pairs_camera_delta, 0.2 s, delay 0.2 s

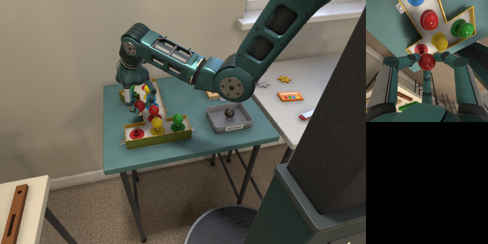R -145 -57 780, 7 77 64, 68 43 -60, 33, tips 0 -25 152, 21 12 152, -21 12 152. Base. Camera 637, -1 -73 -68

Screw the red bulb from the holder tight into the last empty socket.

position x=-21 y=+33 z=+3 rotation rx=-0.2 ry=-3.6 rz=-3.0 grip=-15 thumb thumb_x=+0 thumb_y=+21 thumb_z=-10 index index_x=-26 index_y=-15 index_z=-15 middle middle_x=+27 middle_y=-16 middle_z=-16 | base forward=+0 left=+0 turn_left=+0.0
